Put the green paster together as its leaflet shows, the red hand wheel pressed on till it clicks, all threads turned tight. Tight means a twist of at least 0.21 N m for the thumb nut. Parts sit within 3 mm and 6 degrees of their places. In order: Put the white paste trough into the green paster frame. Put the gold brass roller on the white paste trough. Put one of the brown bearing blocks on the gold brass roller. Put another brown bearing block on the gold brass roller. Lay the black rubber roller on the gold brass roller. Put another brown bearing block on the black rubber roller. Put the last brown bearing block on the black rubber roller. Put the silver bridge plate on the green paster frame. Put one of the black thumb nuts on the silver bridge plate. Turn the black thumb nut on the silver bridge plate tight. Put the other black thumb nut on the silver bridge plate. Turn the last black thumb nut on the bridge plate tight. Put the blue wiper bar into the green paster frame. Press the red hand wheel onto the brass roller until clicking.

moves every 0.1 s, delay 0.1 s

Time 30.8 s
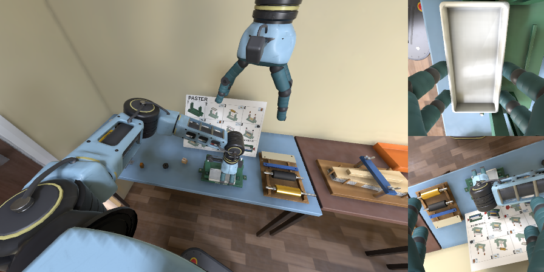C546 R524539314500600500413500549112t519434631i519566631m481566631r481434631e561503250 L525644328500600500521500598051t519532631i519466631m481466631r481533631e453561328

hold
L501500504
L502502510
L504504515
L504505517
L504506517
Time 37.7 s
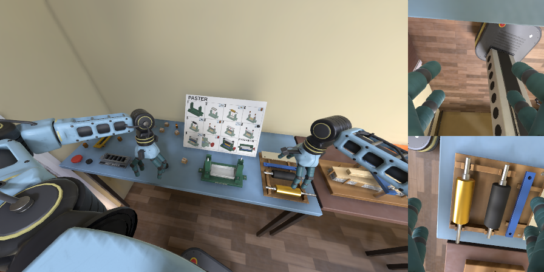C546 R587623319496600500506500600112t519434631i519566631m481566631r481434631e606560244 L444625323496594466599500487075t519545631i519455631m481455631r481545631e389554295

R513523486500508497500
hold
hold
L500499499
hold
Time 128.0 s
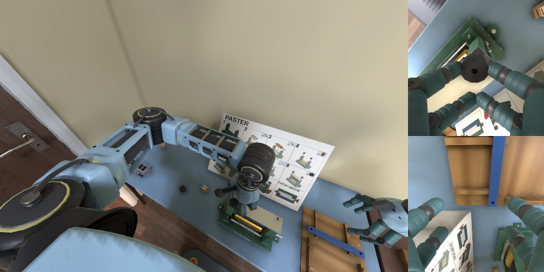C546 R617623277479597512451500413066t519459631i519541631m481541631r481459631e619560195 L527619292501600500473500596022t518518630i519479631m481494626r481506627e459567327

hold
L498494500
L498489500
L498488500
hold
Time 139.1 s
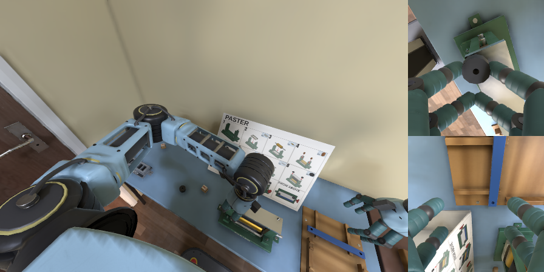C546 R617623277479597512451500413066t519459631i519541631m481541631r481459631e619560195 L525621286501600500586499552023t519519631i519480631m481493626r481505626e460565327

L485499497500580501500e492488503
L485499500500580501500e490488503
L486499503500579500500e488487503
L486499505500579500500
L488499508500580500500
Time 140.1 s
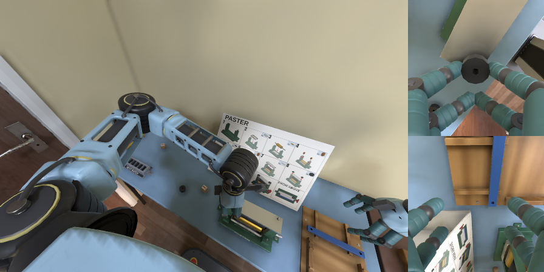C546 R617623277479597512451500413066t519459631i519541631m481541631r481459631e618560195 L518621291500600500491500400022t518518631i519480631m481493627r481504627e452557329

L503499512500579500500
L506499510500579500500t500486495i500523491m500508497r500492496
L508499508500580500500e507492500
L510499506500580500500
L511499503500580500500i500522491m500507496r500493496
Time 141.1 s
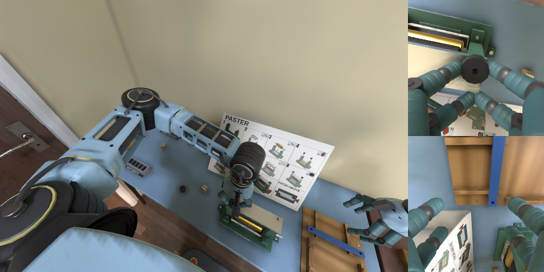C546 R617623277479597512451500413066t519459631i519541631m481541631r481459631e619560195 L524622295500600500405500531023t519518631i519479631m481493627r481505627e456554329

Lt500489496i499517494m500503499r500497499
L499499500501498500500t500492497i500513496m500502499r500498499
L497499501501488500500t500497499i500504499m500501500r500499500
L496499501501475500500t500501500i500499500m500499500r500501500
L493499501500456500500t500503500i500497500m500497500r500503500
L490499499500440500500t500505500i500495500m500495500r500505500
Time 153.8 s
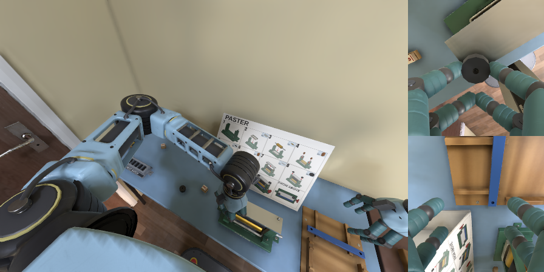C546 R617623277479597512451500413066t519459631i519541631m481541631r481459631e619560195 L518622289501600499535499406022t519519631i519481631m481494627r481505626e454558329

L499499512500580500500e496489501
L502499512500580499500
L504499511500580499500
L507499509500580499500
L509499507501580499500
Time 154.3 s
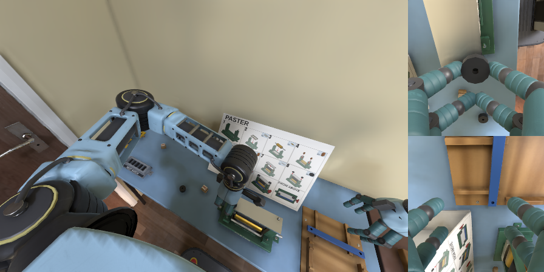C546 R617623277479597512451500413066t519459631i519541631m481541631r481459631e619560195 L519622293500600499432500426022t519518631i519480631m481494627r481505626e452555330

L510499505501580499500
L511499502501580499500
L510499500500567500500
L506499499500543500500
L502499500500521500500
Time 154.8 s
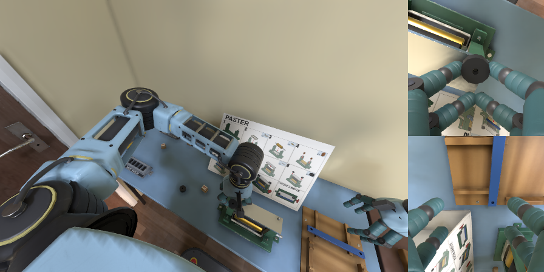C546 R617623277479597512451500413066t519459631i519541631m481541631r481459631e619560195 L523622295500600500401501513022t518518631i519480631m481494627r481505626e456554329

L500499500
hold
hold
hold
L497499500500489500500t500488496i501518493m500506497r500494497
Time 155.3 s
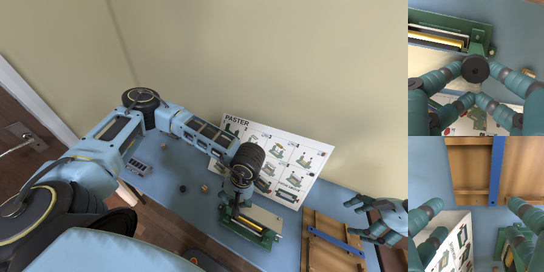C546 R617623277479597512451500413066t519459631i519541631m481541631r481459631e619560195 L524622295500600500405500531022t518518631i519480631m481494627r481505626e456554329

L495498501500475500500t500496499i500506498m500502499r500498499
L492498500500455500500t500501500i500499500m500499500r500501500e494497501
L489498499500439500500t500503500i500497500m500497500r500503500e493499500
L488499497500429500500t500505500i500495500m500495501r500505501
L488499495500425500500t500508500i500492500m500487503r500514503
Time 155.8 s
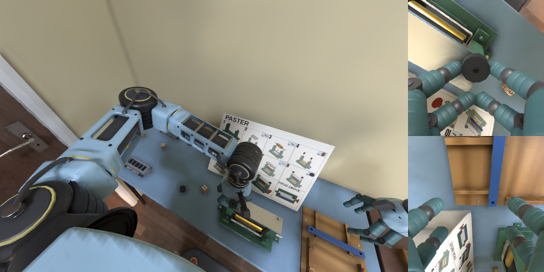C546 R617623277479597512451500413066t519459631i519541631m481541631r481459631e619560195 L522622295500600500402500483028t518521631i519478631m481492627r481508627e455553329

L488500493500423500500i500494500m500486504r500515504
L490500491500422500500t500502500i500499500m500487503r500513503
L492500489500422500500m500492502r500508502
L495499487500422500500m500495501r500505501
L497500487500422500500
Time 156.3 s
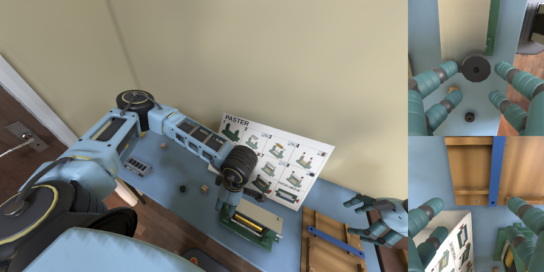C546 R617623277479597512451500413066t519459631i519541631m481541631r481459631e619560195 L518622292500600500467500406038t518527631i519473631m481476631r481524631e452556329

L500500487500422500500m500498500e508505499
L503500488500422500500
L505499489500422500500r500501500
L507499490500421500500
L509499492500421500500
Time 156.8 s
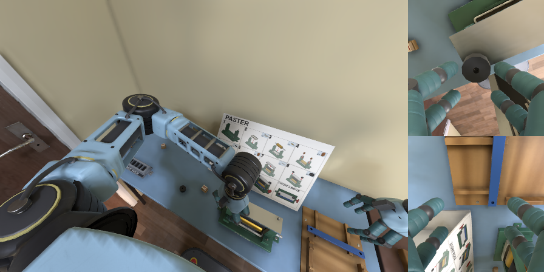C546 R617623277479597512451500413066t519459631i519541631m481541631r481459631e619560195 L519622288500600500559500419037t518527631i519474631m481474631r481526631e455558329

L510500495500421500500
L511500497500422500500
L511500500500422500500
L511500503500422500500
L510500505501422500500
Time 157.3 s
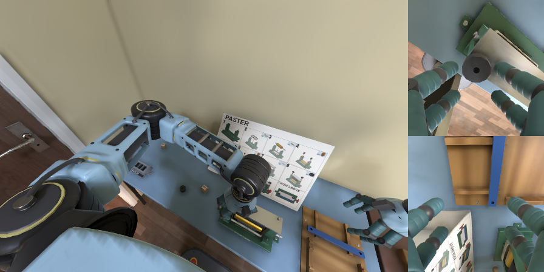C546 R617623277479597512451500413066t519459631i519541631m481541631r481459631e619560195 L524622286500600499597500524037t518527631i519474631m481474631r481526631e459562328

L508500507501422500500e505506498
L506499509501422500500e501505499
L504499511500422500500e499505499
L501500512500422500500
L499500512500422500500
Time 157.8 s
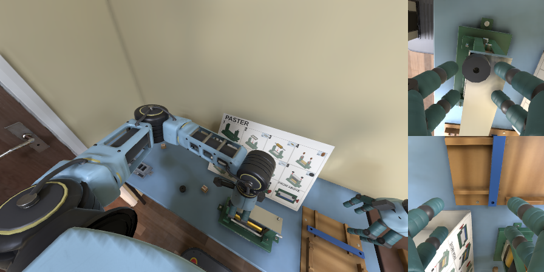C546 R617623277479597512451500413066t519459631i519541631m481541631r481459631e619560195 L527622289500600500525500597037t518527631i519474631m481474631r481526631e461565327

L497500512500422500500
L494500510500426500500
L494500507501446500500
L496499503501469500500
hold
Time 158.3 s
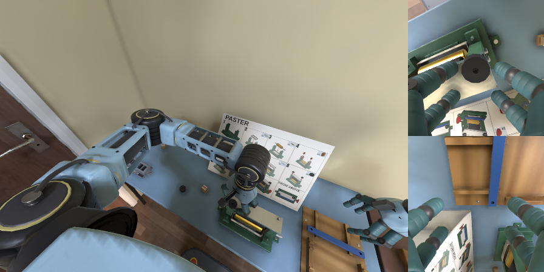C546 R617623277479597512451500413066t519459631i519541631m481541631r481459631e619560195 L526622293500600500440500580037t518527631i519474631m481474631r481526631e457568327

hold
L499500500
hold
L498500500500501500500t500488500i500512500m500512500r500488500
L498500500500503500500
L499500499500508499500t500491500i500509500m500508500r500492500
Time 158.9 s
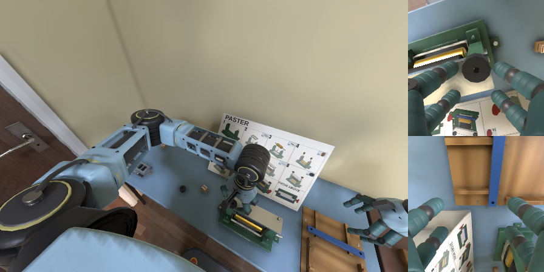C546 R617623277479597512451500413066t519459631i519541631m481541631r481459631e619560195 L526622294500600500431500572033t518524631i519475631m481476631r481524631e457569327

L500500497500516499500t500494497i500512495m500510496r500491496
L501501495500530500500t500484492i500527487m500522489r500478489
L502501492500547500500t500475486i500539476m500533479r500467479
L502500490500561500500m500526483r500474483
L501499488500569500500t500473487i500540476m500524484r500476484
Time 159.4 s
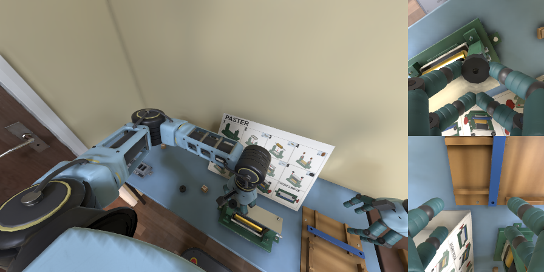C546 R617623277479597512451500413066t519459631i519541631m481541631r481459631e619560195 L526622292500600500454500589022t518518630i519481631m481495626r481505626e458568327

L498499488500572500500r500477485
L496499488500573500500
L494499488500573500500
L492499489500574500500e501489502
L490499491500574500500
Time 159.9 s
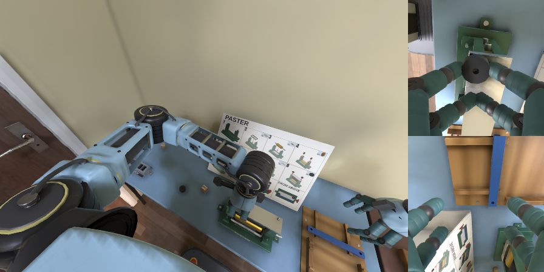C546 R617623277479597512451500413066t519459631i519541631m481541631r481459631e619560195 L526622288500600500548500588021t518518630i519481631m481495626r481505626e460565327

L488499493500574500500
L487499495500573500500
L486499497500573500500
L486499500500573500500
L486500502500574500500
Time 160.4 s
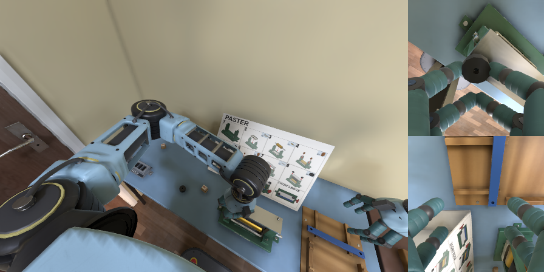C546 R617623277479597512451500413066t519459631i519541631m481541631r481459631e619560195 L522622286500600500600500506021t519518630i519481631m481495626r481505626e459562328

L487499505500574500500
L488499507500573500500
L490499508500573500500
L492500510500573500500e489491502
L494499510500568500500e493489501
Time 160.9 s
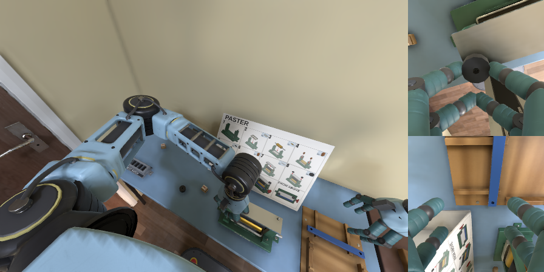C546 R617623277479597512451500413066t519459631i519541631m481541631r481459631e619560195 L518622288500600500558500419021t519518630i519481631m481495626r481505626e454559329

L496499509500558500500
L498499508500549500500
L499499507500543500500
L499499506500541500500
L500499506500540500500
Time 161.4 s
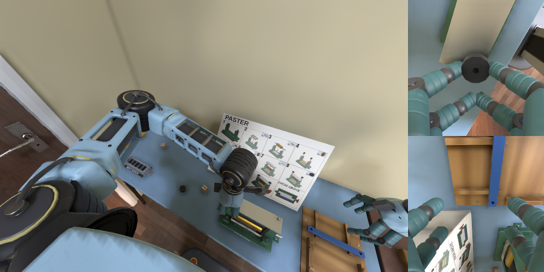C546 R617623277479597512451500413066t519459631i519541631m481541631r481459631e619560195 L518622291500600500482500402021t519518630i519481631m481495626r481505626e452556329

L501499506500540500500
L501499506499540500500
L502500505499540499500
L502499505500539499500
L503499504500539499500
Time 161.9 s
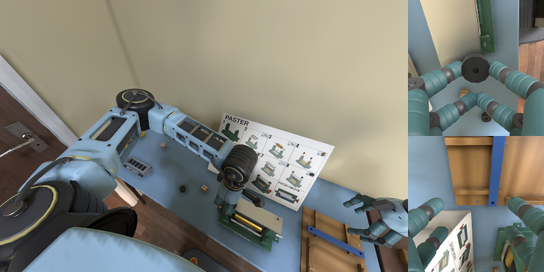C546 R617623277479597512451500413066t519459631i519541631m481541631r481459631e619560195 L519622293500600500438500422021t519518630i519481631m481495626r481505626e452555330

L504499503500540500500
L504499503500540500500i501540475
L504499502500540500500
L504499501500536500500
L503499501500528500500
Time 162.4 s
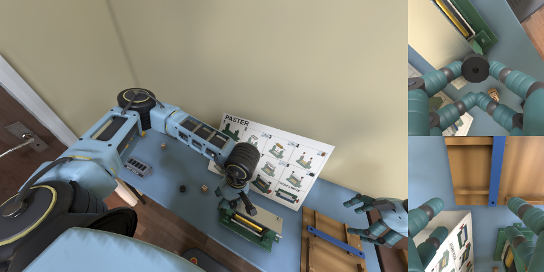C546 R617623277479597512451500413066t519459631i519541631m481541631r481459631e619560195 L521622295500600500405500470021t520518630i519481631m481495626r481505626e453554329

L499500499500500500500
L497500499
hold
Lt499474488i501540475
Li501540475
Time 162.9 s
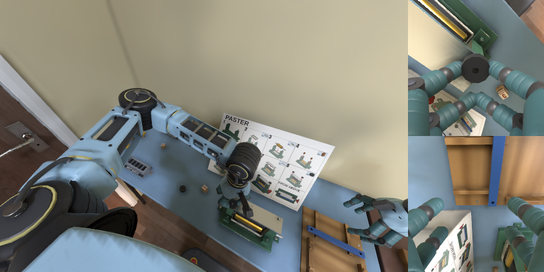C546 R617623277479597512451500413066t519459631i519541631m481541631r481459631e619560195 L522622295500600500402500480021t519518630i519481631m481495626r481505626e454554329

Li501540475
L499499500500503500500i502540474
L499499500500506500500i502540474
L500499500500509500500i502540474
L500499500500511500500i502540474
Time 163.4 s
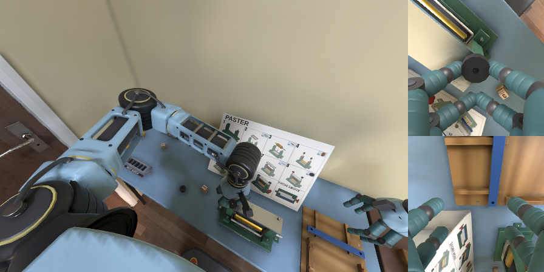C546 R617623277479597512451500413066t519459631i519541631m481541631r481459631e619560195 L521622295500600500402500482021t519518630i519481631m481495626r481505626e454554329

L500499500500511500500i502540474
L500500500500512500500i502540474
L498500499500498500500i502540474
Li502540474
Li502540474
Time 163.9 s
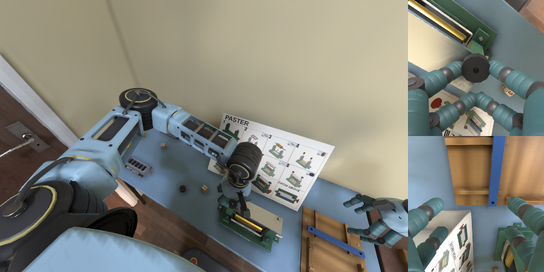C546 R617623277479597512451500413066t519459631i519541631m481541631r481459631e619560195 L522622295500600500401500490021t520518630i519481631m481495626r481505626e454554329

Li502540474
Li502540474
L499499500t499482493i502529486m500516491r500484491
Lt500496499i501507498m500504498r500496498
Lt500502500i500498500m500499500r500501500
Lt500503500i500496500m500497500r500503500
L498495500t500506500i500494500m500491501r500509501
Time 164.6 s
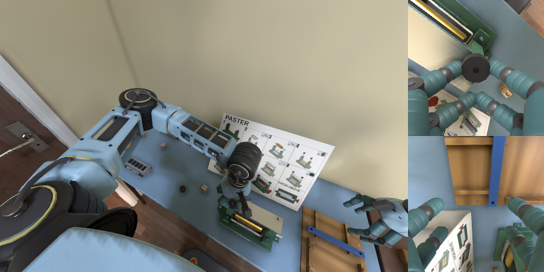C546 R617623277479597512451500413066t519459631i519541631m481541631r481459631e619560195 L522622295500600500401500486023t520519631i519480631m481494627r481506626e454554329

L498484500500499500500t499520500i500481500m500475504r500525504
L494473503500493500500t499530500i500472499m500462504r500537504
L486468512500478500500t499530500i500470499m500460503r500540503
L475471523500462500500t499518500m500471501r500529501
L467479532500448500500i500489500
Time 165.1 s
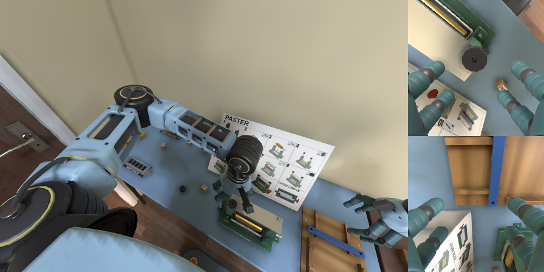C546 R617623277479597512451500413066t519459631i519541631m481541631r481459631e619560195 L520615296500600500402500479079t519549631i519454631m481461632r481539632e452551330

L462487536500440500500t500502500m500492499
L459493537500436500500e447497492
L457497537500435501500e449498488
Re500502500 L456502535500434501500r500501500e449500486
L454507533500434501500e450503482
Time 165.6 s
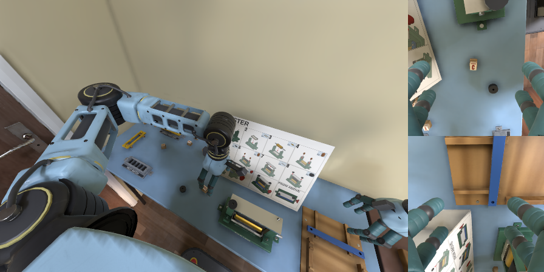C546 R617623277479597512451500413066t519459631i519541631m481541631r481459631e619560195 L508610309501600499439500421097t519557631i519443631m481444631r481555631e432550328

Re500499501 L452511530500434501500
L449517528501434501500
L447523525501434501500
L445529522501435501500
L444532521500435501500
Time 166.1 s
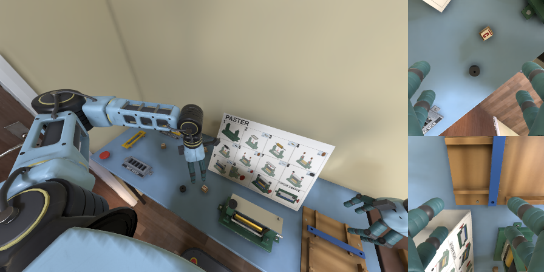C546 R617623277479597512451500413066t519459631i519541631m481541631r481459631e619560195 L488615323501600499534499406097t519557631i519443631m481444631r481556631e412551319

L444533520500434501500
L443534520500434501500
L445533519501436501500
L448531517501441501500
L456526514501450501500
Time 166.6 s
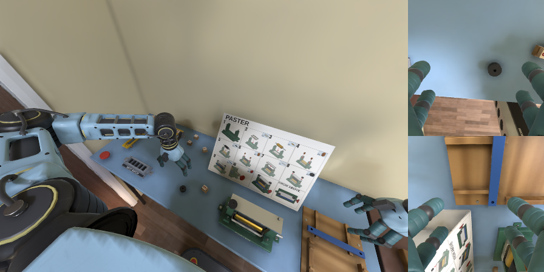C546 R618623277479597512451500413066t519459631i519541631m481541631r481459631e619560195 L467628332501600499595499469097t519557631i519443631m481444631r481556631e396555306

L466519511501462501500
L478512507501474501500
L488507504
hold
L498501500500498500500
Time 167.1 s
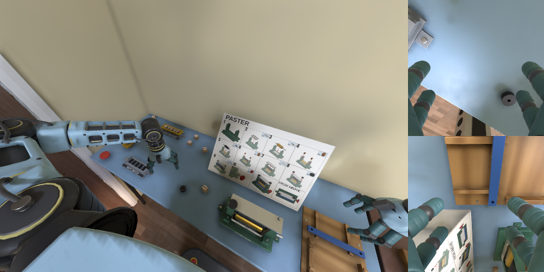C546 R618623277479597512451500413066t519459631i519541631m481541631r481459631e619560195 L454636337500600500598500520097t519557631i519443631m481444631r481556631e392556300

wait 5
L500499499
hold
hold
B499498500
L500500499 B497489500
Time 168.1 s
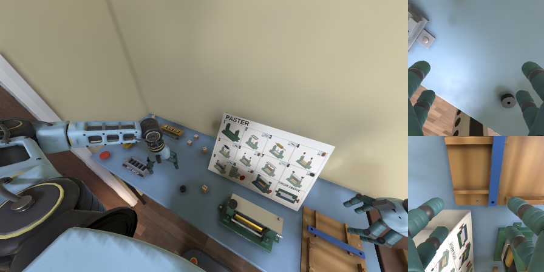C546 R618623277479597512451500413066t519459631i519541631m481541631r481459631e619560195 L453636337500600500598500522097t519557631i519443631m481444631r481556631e391556300

B492474499
B488460499
B485451499
B485449499
B486454499
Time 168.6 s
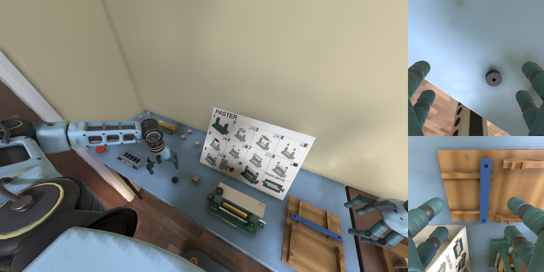C547 R618623276479597512451500413066t519459631i519541631m481541631r481459631e620560194 L454636336500600500598500522097t519557631i519443631m481444631r481556631e392556299

B490466499
B495482499
hold
hold
L498500500
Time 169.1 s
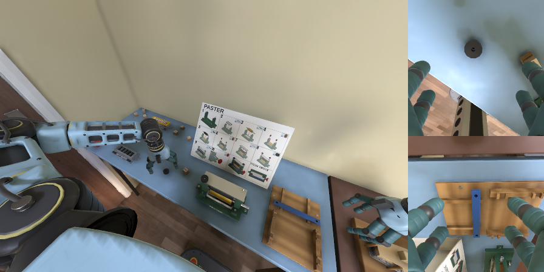C546 R617623278479597512451500413066t519459631i519541631m481541631r481459631e619560196 L453636338500600500598500522097t519557631i519443631m481444631r481556631e391556300

hold
hold
hold
hold
hold
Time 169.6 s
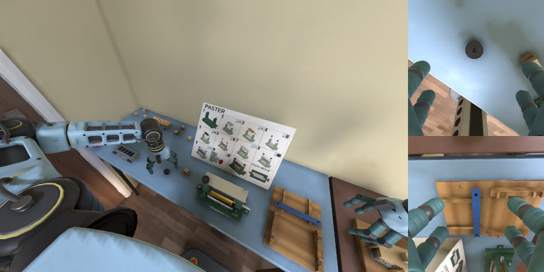C546 R617623277479597512451500413066t519459631i519541631m481541631r481459631e619560195 L453636337500600500598500522097t519557631i519443631m481444631r481556631e391556300

L498508499t500493500i500507500m500508500r500494500
L498515498t500488500i500511500m500512500r500489500
L499522497t500489500i500511500m500512500
L499525498t500489500i500511500m500512500r500489500
L499527498500499500500t500489500i500511500m500512500r500489500
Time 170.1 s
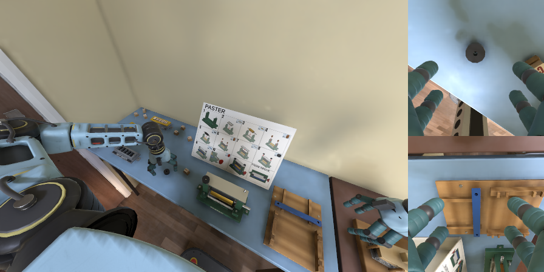C546 R618623277479597512451500413066t519459631i519541631m481541631r481459631e619560195 L453641337500600500598500522076t519545631i519453631m481454631r481547632e392556301

L498527499t500489500i500511500m500512500r500489500
L499527499t500488500i500511500m500512500r500489500
L499525499t500488500i500512500m500512500r500489500
L500520499t500488500i500512500m500512500r500488500
L500513499t500487500i500512500m500512500r500487500
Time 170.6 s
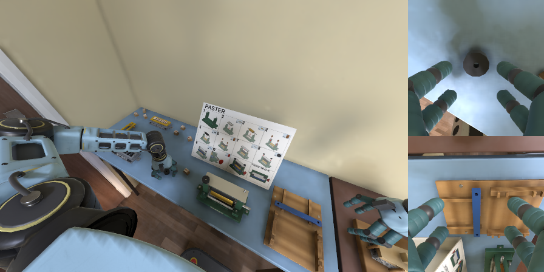C546 R618623277479597512451500413066t519459631i519541631m481541631r481459631e619560195 L453652336500600499597500523043t519528631i519469632m481471631r481531632e395558304

Lt500494500i500513500m500511500r500487500
L499503499t500494500i500506500m500505500r500493500
Lt500498499i500502499m500501499r500498499
Lt500492498i500509497m500506498r500493497
Lt500488496i500517494m500514495r500486494
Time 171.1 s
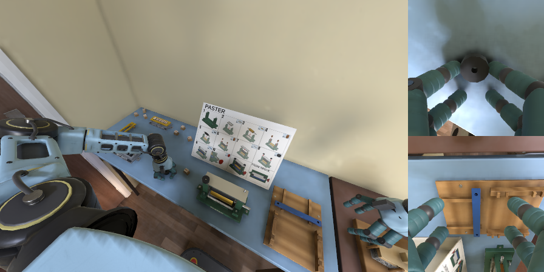C546 R618623277479597512451500413066t519459631i519541631m481541631r481459631e619560195 L453654336500600500597500523027t519519632i519477632m481482631r481519631e396559305

Lt500486495i500522492m500518493r500482493
L500493499m500513494
L502480498500499500500t500486495i500523492m500508497
L508465496501495500500
L518454492501489500500
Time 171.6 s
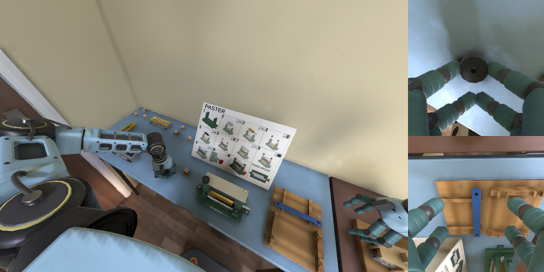C546 R618623277479597512451500413066t519459631i519541631m481541631r481459631e619560195 L453652336500600500597500523024t519518631i519478631m481494626r481506626e395559304

L531447487500481500500
L545444483500473500500i500521492m500505497r500495498
L554443480500466500500
L560444477500463500500t500488496i500520493m500504498r500496499e529493533
L564446475499460500500m500503498
